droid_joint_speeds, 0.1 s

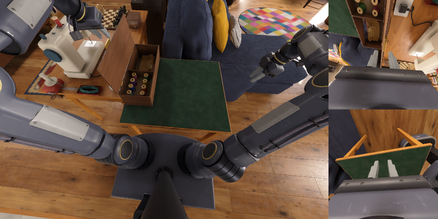R joints 26 31 3 62 -9 83 -109, 504 -441 183, 2 20 -98, -100 7 0, 26. L joints -1 6 -6 79 -12 64 -5, 520 331 355, 50 -7 -86, -2 100 -10, 30. Torso joints 403. Base. Head 6 64. Camera 34 6 655, 43 4 -90, 10 -99 0

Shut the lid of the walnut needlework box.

[0.00, 0.00, 0.00, 0.00, 0.00, 0.00, 0.00, 0.77, 0.04, -0.01, -0.03, 0.23, 0.02, -0.23, -0.03, 0.73, 0.000, 0.000, 0.000, 0.00, 0.00, 0.00]
